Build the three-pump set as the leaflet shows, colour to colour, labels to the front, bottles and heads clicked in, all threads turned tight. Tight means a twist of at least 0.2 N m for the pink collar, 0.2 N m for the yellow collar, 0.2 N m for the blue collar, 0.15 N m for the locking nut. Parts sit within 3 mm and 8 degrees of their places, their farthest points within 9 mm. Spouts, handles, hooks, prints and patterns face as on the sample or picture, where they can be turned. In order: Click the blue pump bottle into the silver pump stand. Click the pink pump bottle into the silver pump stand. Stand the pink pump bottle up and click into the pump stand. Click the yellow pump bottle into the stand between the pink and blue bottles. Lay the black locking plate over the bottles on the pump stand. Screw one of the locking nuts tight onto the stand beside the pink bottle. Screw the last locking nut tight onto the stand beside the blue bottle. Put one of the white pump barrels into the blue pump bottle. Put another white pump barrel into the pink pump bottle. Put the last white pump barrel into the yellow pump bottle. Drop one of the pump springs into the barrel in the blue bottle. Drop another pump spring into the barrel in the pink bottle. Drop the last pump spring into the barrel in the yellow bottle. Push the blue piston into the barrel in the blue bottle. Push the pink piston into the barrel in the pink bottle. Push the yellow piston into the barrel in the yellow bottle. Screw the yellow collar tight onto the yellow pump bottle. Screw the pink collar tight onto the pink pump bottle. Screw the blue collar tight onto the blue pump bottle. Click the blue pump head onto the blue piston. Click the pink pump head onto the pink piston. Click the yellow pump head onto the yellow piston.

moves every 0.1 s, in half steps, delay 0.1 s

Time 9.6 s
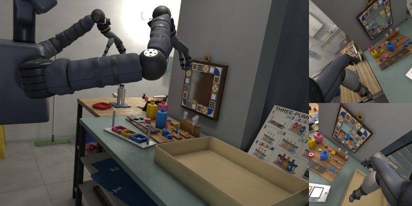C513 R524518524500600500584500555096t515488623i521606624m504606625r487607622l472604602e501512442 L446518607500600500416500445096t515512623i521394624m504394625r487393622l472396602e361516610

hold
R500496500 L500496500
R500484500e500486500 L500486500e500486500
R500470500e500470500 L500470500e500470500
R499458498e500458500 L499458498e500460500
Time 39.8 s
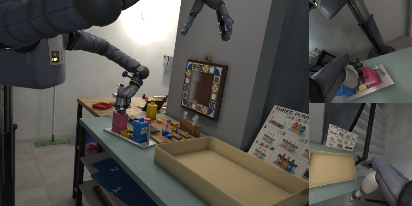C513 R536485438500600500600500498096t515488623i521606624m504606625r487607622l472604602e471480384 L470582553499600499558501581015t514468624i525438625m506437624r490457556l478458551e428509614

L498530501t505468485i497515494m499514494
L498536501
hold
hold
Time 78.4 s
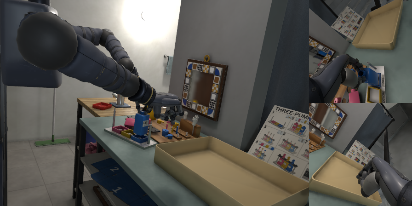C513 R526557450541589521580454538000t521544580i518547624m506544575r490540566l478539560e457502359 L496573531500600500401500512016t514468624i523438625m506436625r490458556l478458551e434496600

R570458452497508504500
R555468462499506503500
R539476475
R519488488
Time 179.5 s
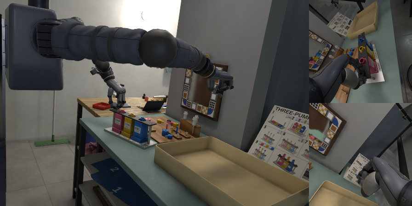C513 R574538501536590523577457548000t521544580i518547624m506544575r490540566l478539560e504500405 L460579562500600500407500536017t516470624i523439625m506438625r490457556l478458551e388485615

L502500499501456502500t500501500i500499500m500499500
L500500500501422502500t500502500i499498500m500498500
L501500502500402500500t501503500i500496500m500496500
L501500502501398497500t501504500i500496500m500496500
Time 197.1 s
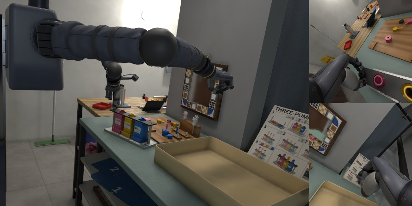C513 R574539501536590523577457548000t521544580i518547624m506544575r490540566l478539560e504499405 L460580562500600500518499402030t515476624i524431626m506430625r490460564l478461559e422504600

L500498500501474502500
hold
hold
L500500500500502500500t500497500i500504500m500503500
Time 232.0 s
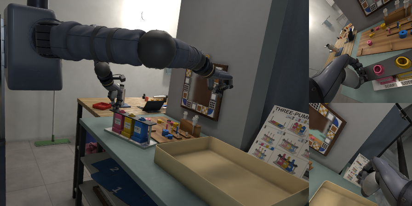C513 R574538501536590524576457548000t521544580i518547624m506544575r490540566l478539560e504501405 L460580563501600501448501415014t524468624i523437625m505441623r490459558l479460553e418493602

L503518496498608501500e388534561
R504502500 L502518495498592501500t492478492i500511497m500505498r499499499l500499499e400534546
L501518493498554501500t489480493m501502499e442524523
R505504497 L500518491499520503500t487483494i500509497m501499500r500499499l500499499e485516506
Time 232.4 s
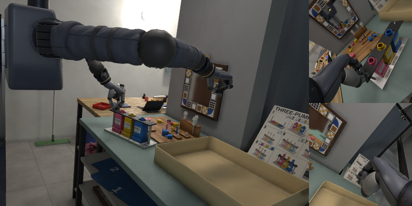C513 R574538501536590523577457548000t521544580i518547624m506544575r490540566l478539560e504500405 L460580563501600500407501462008t532465622i522439625m505446622r490459557l478459552e396497614

Lt485486496i500508498r500499499
Lt486488496i500507498m500498500
L500516491t492493498i500504499m500499500
L500512491t499499500i500501500m501500500
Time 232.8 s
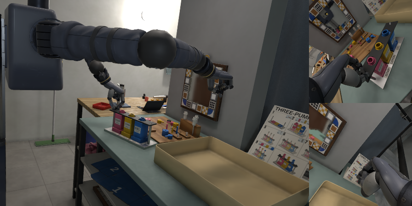C513 R574538501536590523577457548000t521544580i518547624m506544575r490540566l478539560e504501405 L460581563502600500405502469008t532465622i522438624m505445622r490457556l478458551e393498615

L500508491t500501500i500499500m500499500r500501500
L502504490t500502500i500497500m500497500
L502500490t499503500i500496500m500495500
L502498490t496507501i500493501m500490502r500500502l500501501
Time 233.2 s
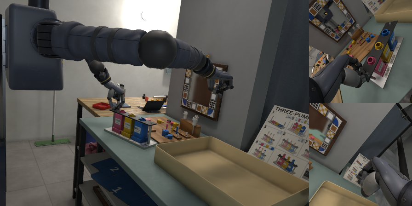C513 R574538501536590523577457548000t521544580i518547624m506544575r490540566l478539560e504501405 L460581564501600500405501470010t533466622i522437624m505445621r490458556l478458551e393498615

L502496490500484500500t492510502i501492501m501487503r500499504l500502504
L503496492500442500500t486507502i502492502m502486504r500501505l501503504e558514481
L501500497499406503500t488504501i501499501m501493502r500501503l501501505
L503500501501392502500t491501500i501502500m500499501r500502504e593540458
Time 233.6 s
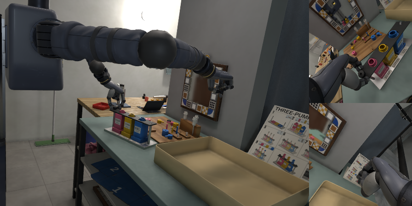C513 R574538501536590523577457548000t521544580i518547624m506544575r490540566l478539560e504500405 L460580562500600500417500445031t522475624i523428626m506430625r490459560l478461555e398499613

L500500500501390502500l501501503e586544453
L500500500502390499500r500501503l500500502e574544452
L497500499503390501500t499500500r500500502l500500502e566520454
L497500499501390502500r500500502e565472452
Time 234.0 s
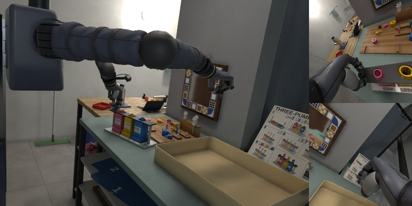C513 R574539501536590523577457548000t521544580i518547624m506544575r490540566l478539560e504501405 L460580562500600499483499401030t516476624i524430625m506430625r490460564l479461558e416508604

L502498499501408502500e553454459
L502498499501448502500
hold
L496502502500498500500
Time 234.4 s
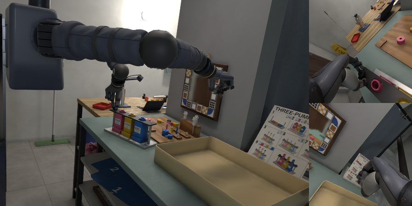C513 R575539501536590524577457548000t521544580i518547624m506544575r490540566l478539560e504500405 L460580562499600500536500407030t516476624i524430625m506430625r490460565l478461559e426503597

L499500503
Lt499497500i500504500m500505500e502494499
L502500499500504500500
L500500500500506500500t500497500i500504500m500505500
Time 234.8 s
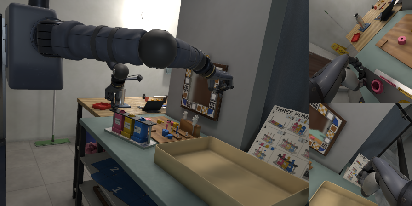C513 R574538501536590523577457548000t521544580i518547624m506544575r490540566l478539560e504500405 L460580562500600500536500407026t515474624i524432625m506433625r490460565l478461559e426503596

L498500501500506500500t500497500i500505500m500505500
L498500501500504500500
L500500500500504500500t500497501i500503500m500501500
R500500500 L502502499500506500500t500498500m500502499
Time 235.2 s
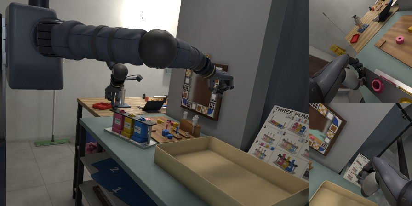C513 R574538501536590523577457548000t521544580i518547624m506544575r490540566l478539560e504500405 L460580563500600500532500405020t515472624i524437625m506437626r490460565l478461559e426502597

L502508499500506500500t501487496i499506498m500507497r500499498l500500499
L500512500500506500500t502477491i498511496m500512494r500500497l501500497
L500516500500506500500t502477491i498511496m499513494r500500497
L500518500500516500500t502477491i498512496m499513494r500500497l501499497
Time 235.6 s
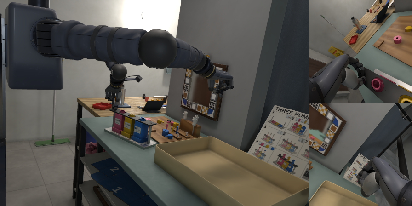C513 R574538501536590524577457548000t521544580i518547624m506544575r490540566l478539560e504500405 L460580562500600500528500404016t515469623i524439625m506438625r490460563l479461557e426502597

L500518500498544501500t502476491r500500497
L500518500498566501500t502476491r500500497l500499498e486478512
L500518500498576501500r500500497l500500498
L503518501497578504500
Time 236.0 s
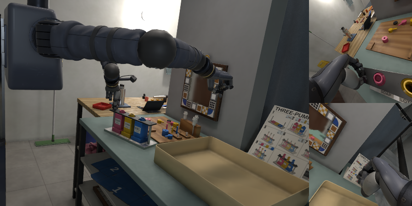C513 R574538501536590524577457548000t521544580i518547624m506544575r490540566l478539560e504500405 L460580562501600501500501400015t520469623i523438625m505440624r490460560l479460555e424499598

L504518500497580504500t496477491r500499498l500499498e464482526
L504518498498568501500e468482521
L504518495498540501500
Lt491479493m500505498r499499499l500499499
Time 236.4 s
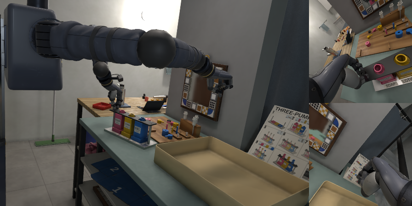C513 R574538501536590524576457548000t521544580i518547624m506544575r490540566l478539560e504501405 L460581563502600501447502415011t528468622i522438625m505444623r490459557l479459552e416493603

hold
L503518494497502504500i499510497r500499499
L504516495t495488497i500506498m501503498
L504514495t499498500i500501500m500501500
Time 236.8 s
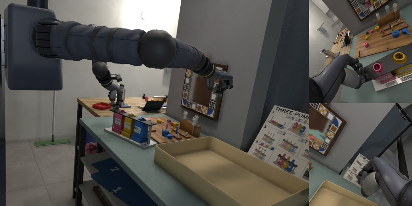C513 R574538501536590524577457548000t521544580i518547624m506544575r490540566l478539560e504501405 L460581563501600501445502417011t528467623i523438624m505444623r490458556l478458551e415492604

L504512495t500502500i500499500m500499500r500501501
L506508495t499503500i500498500m500498500
L506504495t499504500i500496500m500496500
L504502495t497508501i500493501m500490501r500500501l500501501
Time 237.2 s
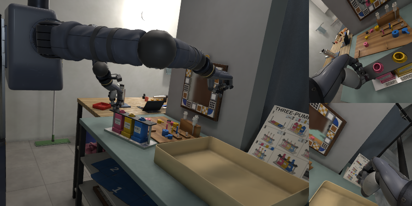C513 R574538501536590523577457548000t521544580i518547624m506544575r490540566l478539560e504501405 L460581563500600500445500417013t529469622i523437624m504443623r490459557l478458551e415492604

L504498495t491511502i501490502m501485502r500500504l500502504
L503494496t489511502i501489501m501485501r500501503l501502505
L499482503t490504501i501491501m502493501r499499505l500501503
L496460513500498500500i501499500m501500500r500500505l500500503
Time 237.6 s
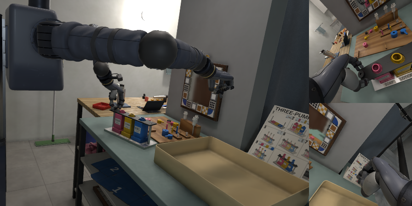C513 R575539501536590523577457548000t521544580i518547624m506544575r490540566l478539560e504501405 L460580562500600500444500417039t519480624i523426625m505427625r490460561l479460556e415492604

L490452532500496500500t498498500i500503500e457462520
L481466564500492500500t499499500r500500502e434470530
L477486586500488500500t499499500r500500501l501500501e412496544
L475500599500486500500i500501500e405522543
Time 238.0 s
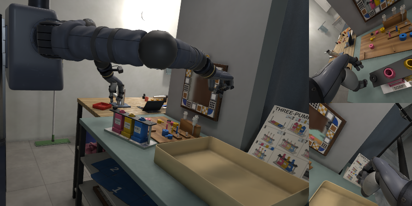C513 R574538501536590524577457548000t521544580i518547624m506544575r490540566l478539560e504500405 L458571572500600500448500415036t516479624i524427625m506428625r490459565l478460558e406486608

L475508599500486500500l500500501e403532539
L474508597500486500500l500501501e406536531
L474506597500486500500
L473506595500486500500
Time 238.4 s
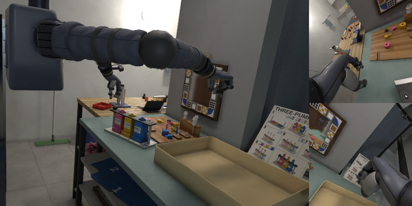C513 R574538501536590523577457548000t521544580i518547624m506544575r490540566l478539560e504501405 L453572591500600499456500410035t515479624i524428625m506428625r490459566l478461559e385491616

L477506593502488499500e428524508
L478506591502488499500e433522506
L477506582500490500500
L485504562
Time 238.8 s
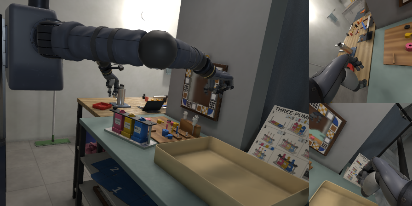C513 R574538501536590524577457548000t521544580i518547624m506544575r490540566l478539560e504501405 L447574614500600499466500406035t515479624i524428625m506428625r490460566l479461559e369496619

L491502539502498499500
L495500516
hold
hold
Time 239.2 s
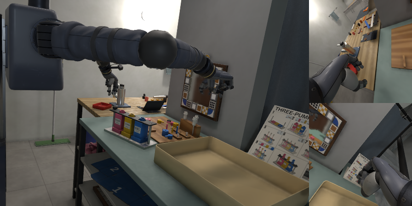C513 R574538501536590524577457548000t521544580i518547624m506544575r490540566l478539560e504500405 L445574621500600500467500406035t515479624i524428625m506428625r490460566l479461559e364497618

L500500500
B500500498
B500500490
B500500477
L503500496 B500500462
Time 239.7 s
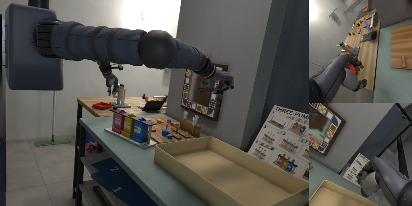C513 R574538499536590523577457547000t521544580i518547624m506544575r490540566l478539560e503500404 L446574621501600500466500406035t515479624i524428625m506428625r490460566l479461559e365497619

R502500495 L504498495 B500500450
R501500493 B500500441
B500500434
R499500498 L502500499 B500500428
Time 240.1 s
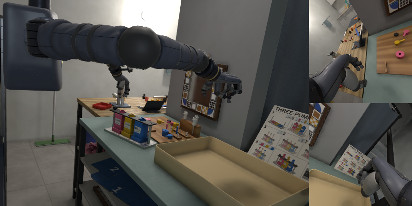C513 R576538472539590518583457536000t521544580i518547624m506544575r490540566l478539560e491500388 L466574610501600500453500412035t515479624i524428625m506428625r490460566l479461559e385497620

R499500498 B500500425
L499500498 B500500425
B500500428
B500500433
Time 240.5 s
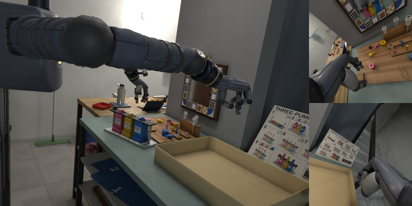C513 R569539430542590509589457517000t521544580i518547624m506544575r490540566l478539560e468501366 L493574589500600500435500424035t515479624i524428625m506428625r490460566l479461559e416497616

B500500440
R499498503 B500500449
L499500503 B500500461
R502500504 L499500503 B500500474
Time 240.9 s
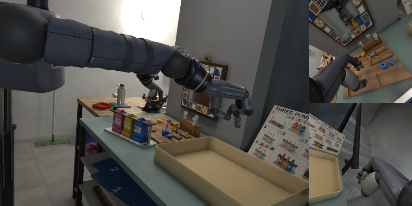C513 R557539396543590501590457500000t521544580i518547624m506544575r490540566l478539560e446501353 L511574567500600500422500437035t515479624i524428625m506428625r490460566l479461559e441497608

B500500488
R501498506 L498500505
hold
hold
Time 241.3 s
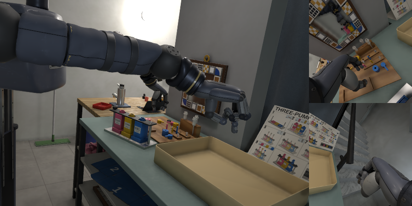C513 R553539388543590499590457495000t521544580i518547624m506544575r490540566l478539560e440501350 L516574561500600500419500441035t515479624i524428625m506428625r490460566l479461559e447497605

hold
hold
L506504515
L511512535500498500500
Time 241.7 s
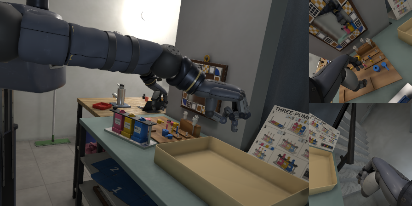C513 R553538389543590499590457496000t521544580i518547624m506544575r490540566l478539560e440501350 L515574561500600500419500441035t515479624i524428625m506428625r490460566l479461559e447497606

L516520557500494500500
L523526574500492500500
L526530584500488500500
L528530587500486500500e491506505
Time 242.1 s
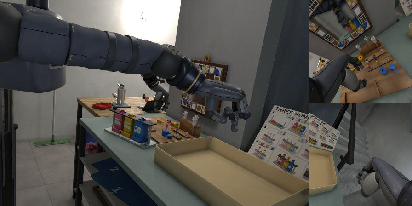C513 R553538389543590499590457496000t521544580i518547624m506544575r490540566l478539560e440501350 L519578572500600500421500438035t515479624i524428625m506428625r490460566l479461559e443499608

L528530589500486500500
L528530589502486499500
L527530590502486499500
L528530589500486500500
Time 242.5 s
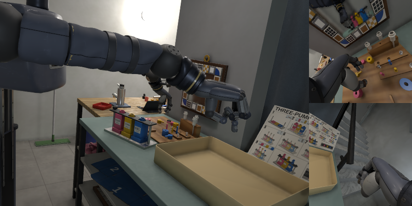C513 R553538389543590499590457496000t521544580i518547624m506544575r490540566l478539560e440500350 L525585592500600500428500431035t515479624i524428625m506428625r490460566l479461559e442501608

L528530589500486500500
L528530587502488499500
L526530579501490497500
L521530566501492497500
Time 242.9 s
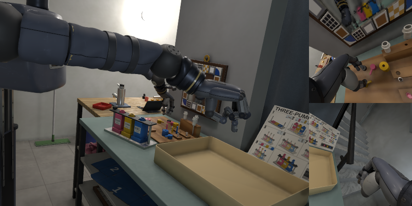C513 R553538389543590499590457496000t521544580i518547624m506544575r490540566l478539560e440500350 L531592611500600500435500424035t515479624i524428625m506428625r490460566l479461559e445505607

L512528541
L505526518500498500500
L502516504
hold
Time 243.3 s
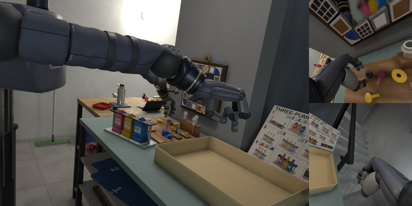C513 R553538389543590499590457496000t521544580i518547624m506544575r490540566l478539560e440500350 L535598621500600499438500421035t515479624i524428625m506428625r490460566l479461559e449509604

hold
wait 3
L498500501
hold
hold
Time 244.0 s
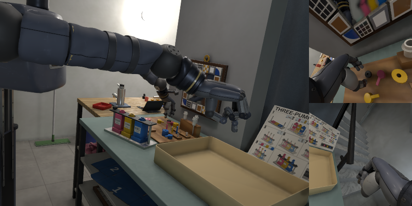C513 R553538389543590499590457496000t521544580i518547624m506544575r490540566l478539560e440500350 L535599621500600500438500421035t515479624i524428625m506428625r490460566l479461559e449509604

hold
L506508495
L512516489
L511522490
L505524493
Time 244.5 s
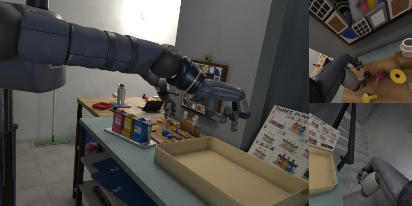C513 R553538389543590499590457496000t521544580i518547624m506544575r490540566l478539560e440500350 L536601620500600500438500421035t515479624i524428625m506428625r490460566l479461559e451510603

L501524497
L502518499
L500510500
hold
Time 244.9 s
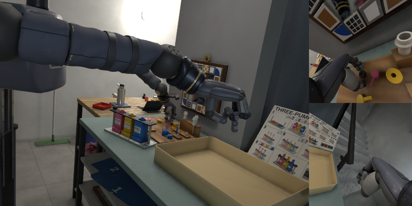C513 R553538389543590499590457496000t521544580i518547624m506544575r490540566l478539560e440500350 L537605619500600500438500421035t515479624i524428625m506428625r490460566l479461559e453513601

hold
hold
Lt500496500i500504500m500503500
Lt500492500i500508500m500507501
Lt500495499i500502499m500501500
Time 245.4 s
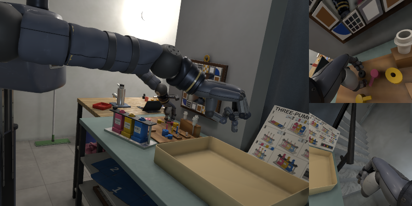C513 R553538389543590499590457496000t521544580i518547624m506544575r490540566l478539560e440500350 L536606619500600500438500421034t515478624i524429625m506429625r490460566l479461559e453513601

Lt500498500i500503500m500502500
Lt500497500i500504500m500505500
Li500504500m500505500
Lt500496500i500504500m500505500
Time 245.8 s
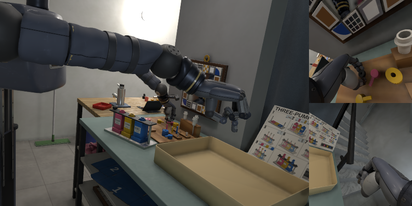C513 R553538389543590499590457496000t521544580i518547624m506544575r490540566l478539560e440500350 L536606619500600500438500421023t515472624i524435625m506434625r490460566l479461559e453513601

Lt500498499i500501499m500500499
Lt501494498i499503499m500502499r500500498l500499498
Lt501489497i499504499m500504498r500500497l501500497
L500498500i499505499l501499497
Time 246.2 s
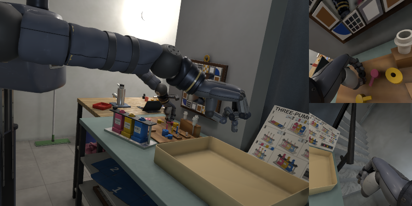C513 R553538389543590499590457496000t521544580i518547624m506544575r490540566l478539560e440500350 L536606619500600500438500421019t515471624i524436625m506436625r490460565l478461559e453513601

L500484500i499506499r500500497l501499498
L498468496m500505498r500500497l501500498
L491454475501496502500i499506498l500500498
L484446448501494502500r500500497l500500498e482464514
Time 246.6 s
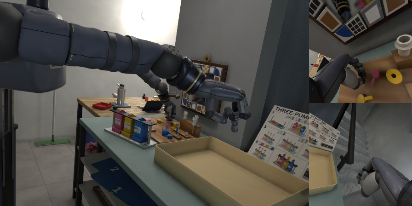C513 R553538389543590499590457496000t521544580i518547624m506544575r490540566l478539560e440500350 L536603619500600500438500421017t515469624i524437626m506437625r490460561l479460555e452511602

L477452422500490500500e491468509
L471462407500484500500r500499497l500499498
L470470399500482500500
L471470398500482500500
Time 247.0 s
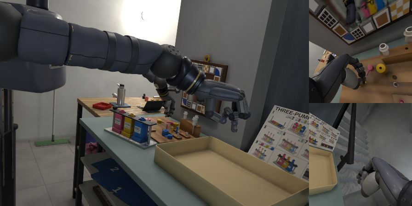C513 R553538389543590499590457496000t521544580i518547624m506544575r490540566l478539560e440501350 L532592603500600500445500417017t515469624i523437625m506437625r491459558l479460553e450505604

L469474397499482503500r499499499l500499499e527486483
L469474397499482503500
L470472396501482502500
L470472396500482500500r500499499
